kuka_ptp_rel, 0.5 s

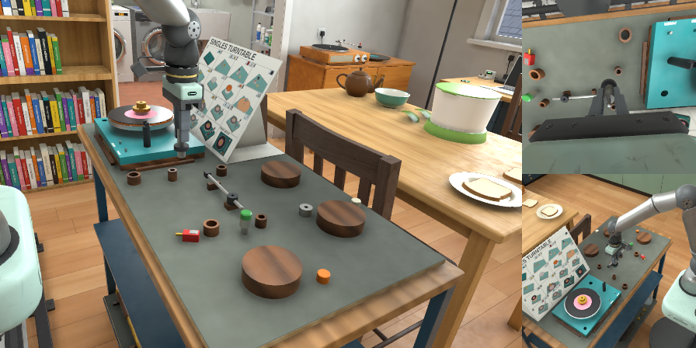R joints -21 17 -2 115 1 48 20, 453 151 935, -1 0 -100, 0 100 0, 17. Torso joints 468. Base. Camera 155 -609 1249, 51 74 -44, 85 -53 8

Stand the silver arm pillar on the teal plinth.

PTP_REL {A1 -8.78, A2 12.28, A3 2.42, A4 -20.37, A5 -1.16, A6 8.06, A7 11.72}
GRIP(0.0)
